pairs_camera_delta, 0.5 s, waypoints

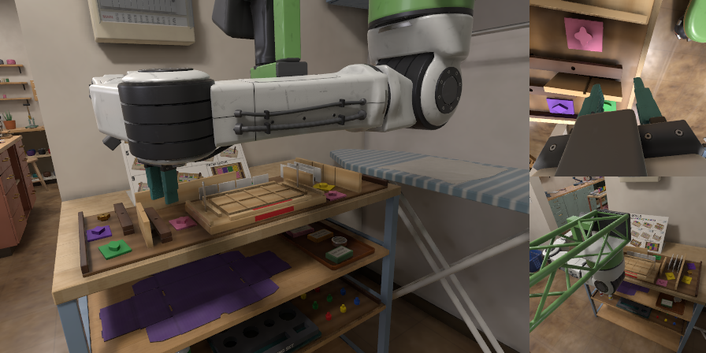R -222 42 678, 5 97 25, 77 13 -63, 47. Base. Camera 1162, -5 -96 -26

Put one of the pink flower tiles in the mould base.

position x=+13 y=-2 z=+101 rotation rx=+1.0 ry=+15.7 rz=+4.2 | base forward=+0 left=+0 turn_left=+0.0
